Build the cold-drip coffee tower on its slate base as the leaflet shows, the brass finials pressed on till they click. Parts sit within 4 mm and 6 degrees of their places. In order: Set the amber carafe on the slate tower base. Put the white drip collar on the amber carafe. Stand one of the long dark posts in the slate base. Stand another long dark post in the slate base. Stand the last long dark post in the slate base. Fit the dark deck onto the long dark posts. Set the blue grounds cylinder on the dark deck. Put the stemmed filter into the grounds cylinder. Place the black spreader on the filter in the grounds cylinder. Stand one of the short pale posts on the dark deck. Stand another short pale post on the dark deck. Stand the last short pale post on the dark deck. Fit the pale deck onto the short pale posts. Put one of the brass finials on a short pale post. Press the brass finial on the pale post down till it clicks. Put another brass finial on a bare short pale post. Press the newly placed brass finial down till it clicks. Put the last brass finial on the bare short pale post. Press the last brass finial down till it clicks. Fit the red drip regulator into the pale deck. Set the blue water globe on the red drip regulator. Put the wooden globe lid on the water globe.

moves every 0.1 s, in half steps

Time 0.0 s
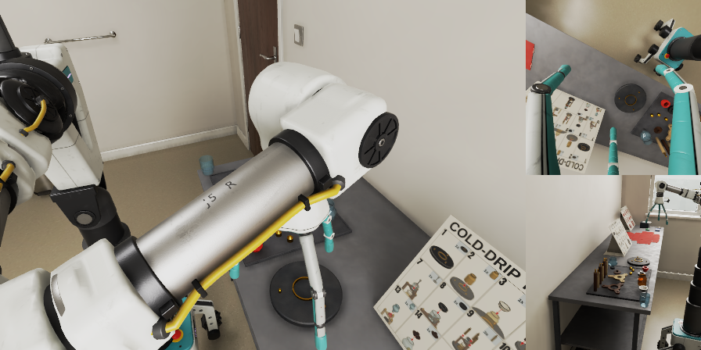C535 R509603325500600500471500596175t500404700i583548700m417548700e444551268

R498496503
R498502503
R498512503e495502496
R498526503e495514496
R500544503e495532496
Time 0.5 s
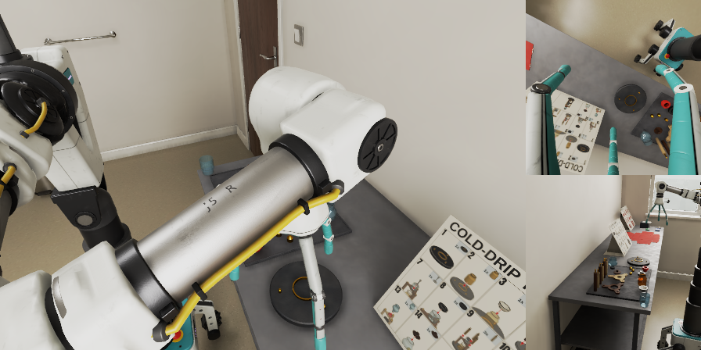C535 R509604325500600500471500596175t500404700i583548700m417548700e444552268

R500558503e494540495
R499572502e492540494
R498576503e491536496
R498568503e492532494
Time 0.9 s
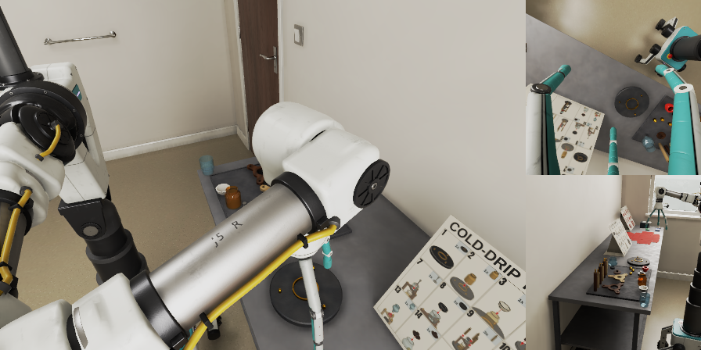C535 R509615325500600500471500596175t500404700i583548700m417548700e443559268

R499564504e494530495
R500562503e495528496
R500562503e495524496
R499560504e494520498
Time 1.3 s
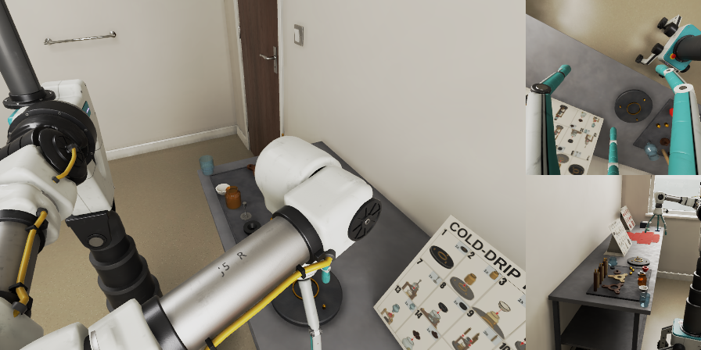C535 R509625325500600500471500596175t500404700i583548700m417548700e443565267

R498554503e491512498
R496556502e490506500
R498550503e492500501
R498540503e490492503
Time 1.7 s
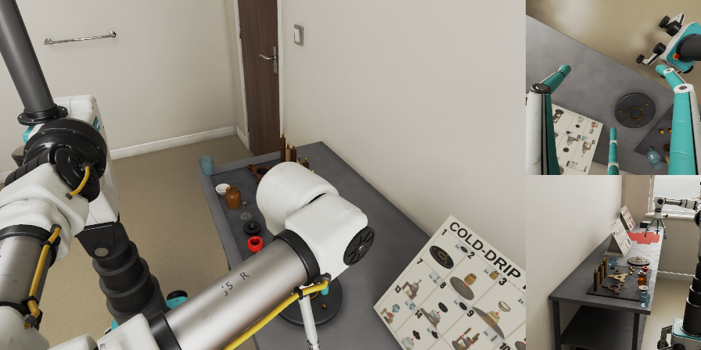C535 R509634325500600500471500596175t500404700i583548700m417548700e442567267

Re490484503
hold
hold
hold
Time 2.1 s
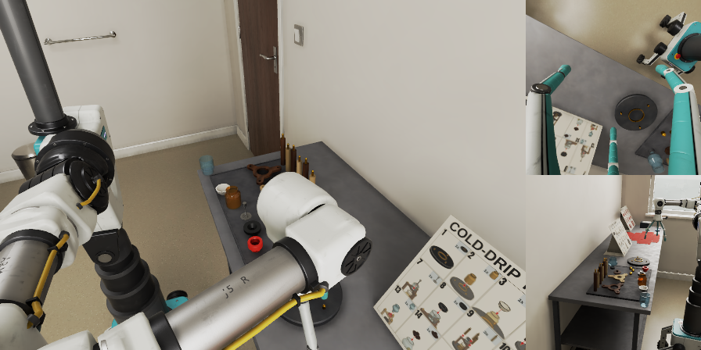C535 R509637325500600500471500596175t500404700i583548700m417548700e441565268

R499500502
hold
hold
hold
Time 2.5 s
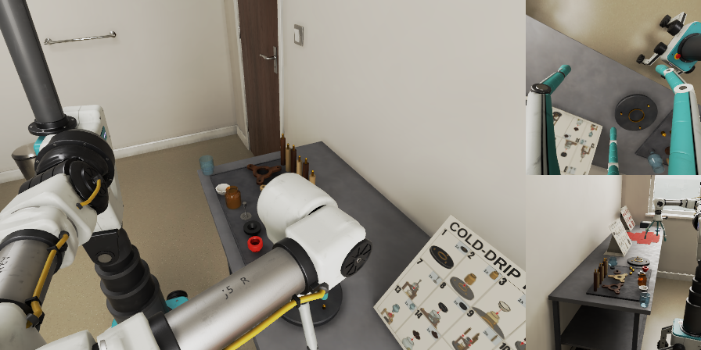C535 R509637325500600500471500596175t500404700i583548700m417548700e441565268

B500504501
B500514502
B500528503
B500542504
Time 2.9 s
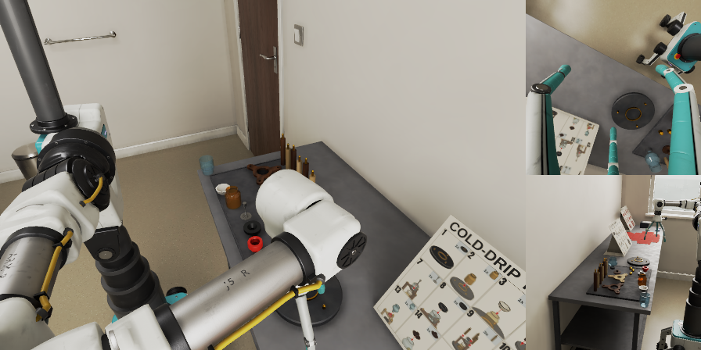C535 R507638331500600501471499596175t500404700i583548700m417548700e440566273

B499553506
B499560507
R499494512 B499564508
B500564508
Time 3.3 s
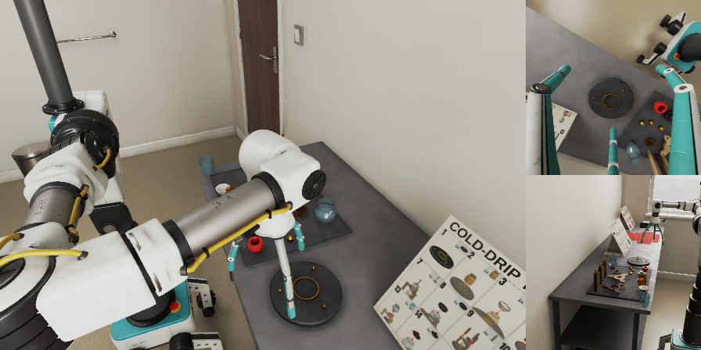C535 R501637356500600500469500595175t500404700i583548700m417548700e436566297

R503500502 B499562508
B499557507
B499550506
R501500496 B500541505
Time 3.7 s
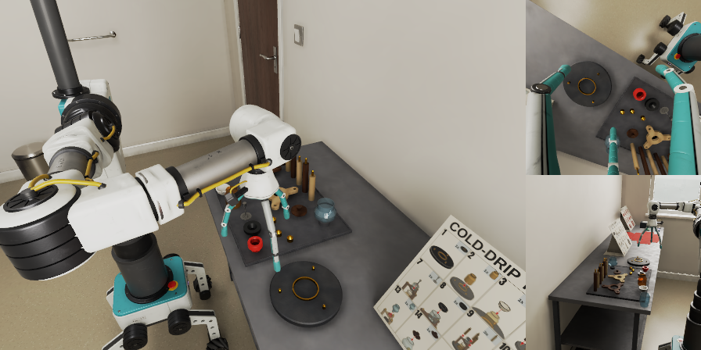C535 R495637383500600500467500594175t500404700i583548700m417548700e430566322

B500530504
B500516502
R498500493
hold
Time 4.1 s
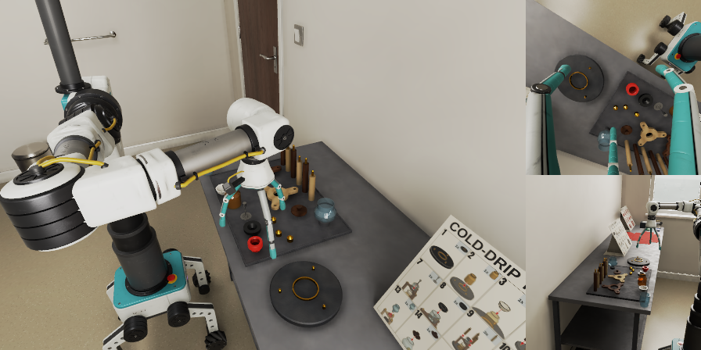C535 R493637391500600500466500594175t500404700i583548700m417548700e428565330

hold
hold
hold
hold
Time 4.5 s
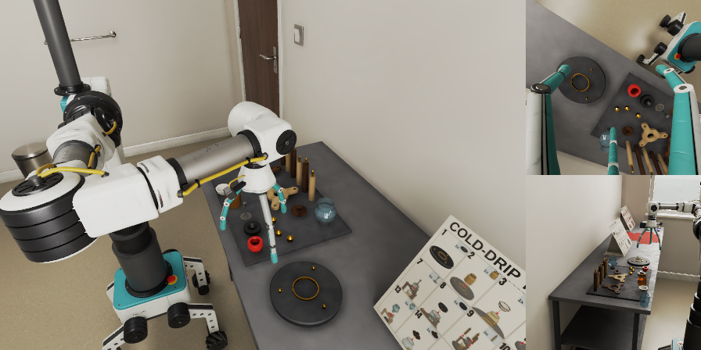C535 R493638390500600500466500594175t500404700i583548700m417548700e428565329

hold
hold
hold
hold
R498480506t500505500i495497500m505497500
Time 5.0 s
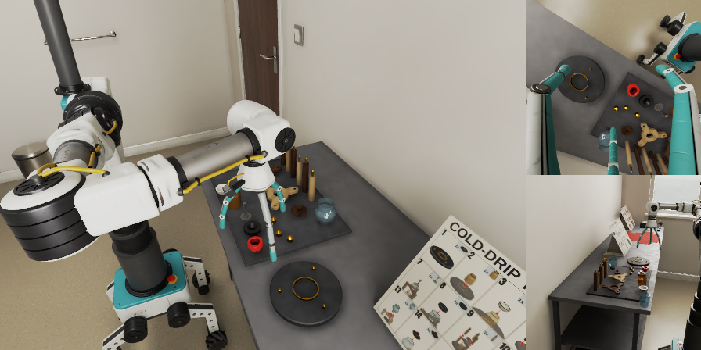C535 R493637391500600500466500594175t500404700i583548700m417548700e428565330

R495462512t500511500i491495500m509495500
R487454534500496500500t500512500i490494500m510494500e513496506
R478458560500490500500t500511500i491495500m509495500e520458517
R468476591500480500500t500511500i490495500m510495500e528420529
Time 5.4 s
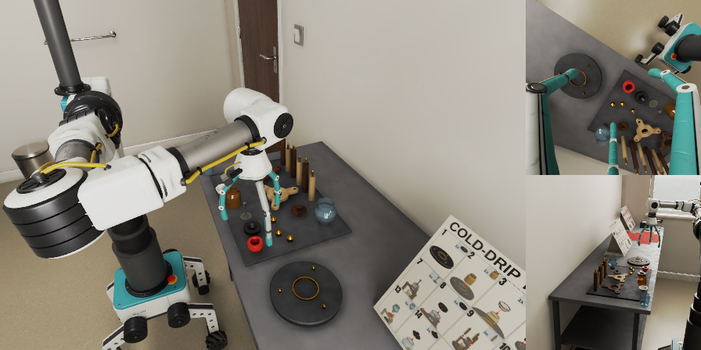C535 R491632395500600500464500593147t500420700i570540700m430540700e429564330

R461494616498472499500t500511500i491495500m509495500e541396545
R455510635500464500500t500511500i491494500m509494500
R452522642500458500500t500511500i491494500m509494500
R449526645502454501500t500511500i491495500m509494500
